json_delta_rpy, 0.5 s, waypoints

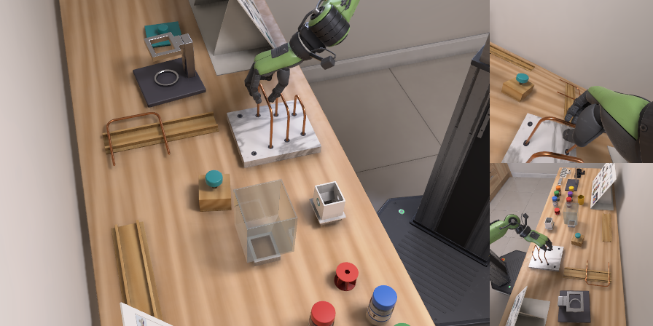R 403 -437 135, 13 -8 -99, 62 -77 14, 15, tips 15 32 124, 24 61 125, 7 63 125, -10 40 64. Base. Camera 1221 157 1067, -51 -41 -76, -62 78 0

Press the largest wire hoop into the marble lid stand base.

{"arm": {"position": {"x": -2.0, "y": -3.6, "z": 29.2}, "rotation": {"roll": -1.7, "pitch": -1.4, "yaw": -1.5}, "thumb": {"thumb_x": 0.1, "thumb_y": -0.1, "thumb_z": 0.0}, "index": {"index_x": 0.0, "index_y": 0.5, "index_z": 0.0}, "middle": {"middle_x": 0.0, "middle_y": -1.0, "middle_z": 0.0}, "ring": {"ring_x": 0.0, "ring_y": -0.1, "ring_z": 2.4}}}
